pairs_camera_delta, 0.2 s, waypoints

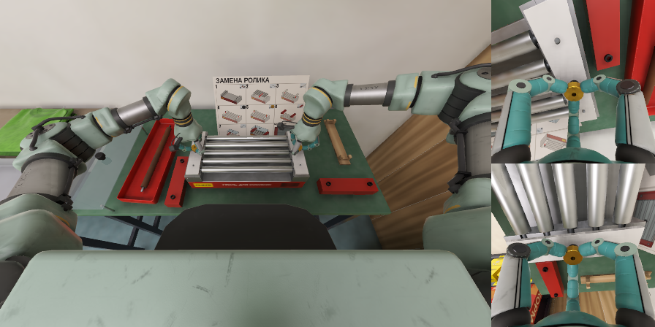R 210 -59 656, 0 54 84, 59 -68 43, 22, tips 0 -19 132, 17 8 132, -16 9 132. L -199 -58 656, 0 54 84, -98 18 -12, 22, tips 0 20 132, 16 -9 132, -16 -8 132. Base. Head 0 57. Camera 659, 0 -54 -84

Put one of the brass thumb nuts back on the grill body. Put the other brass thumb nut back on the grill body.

R: position x=+0 y=+1 z=+0 rotation rx=+0.0 ry=+20.9 rz=+32.9 grip=-15 thumb thumb_x=+0 thumb_y=+6 thumb_z=-4 index index_x=-13 index_y=-6 index_z=-8 middle middle_x=+12 middle_y=-6 middle_z=-8 | L: position x=-1 y=+1 z=+0 rotation rx=-0.1 ry=+20.9 rz=+32.3 grip=-14 thumb thumb_x=+0 thumb_y=-6 thumb_z=-3 index index_x=-11 index_y=+6 index_z=-7 middle middle_x=+12 middle_y=+6 middle_z=-7 | base forward=+0 left=+0 turn_left=+0.0 | head pan=-0.1 tilt=-0.1
